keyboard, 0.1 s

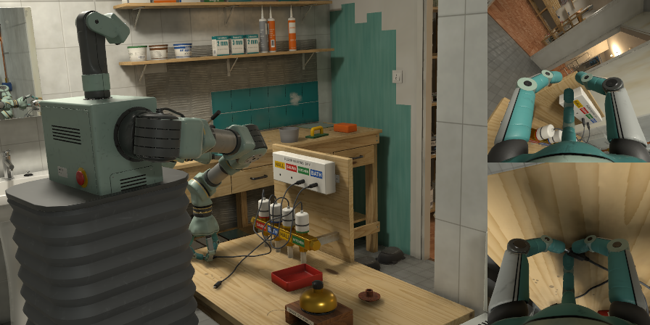R -157 664 1701, 0 100 0, 99 0 -11, 12, tips 0 -15 131, 12 7 131, -12 6 131. L -57 343 1922, 91 0 41, 0 -100 0, 25, tips 0 21 147, 18 -10 147, -18 -10 147. Base. Camera 662, -1 20 98, 100 6 0

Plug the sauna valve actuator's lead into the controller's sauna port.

R> r3 x12 L> x1
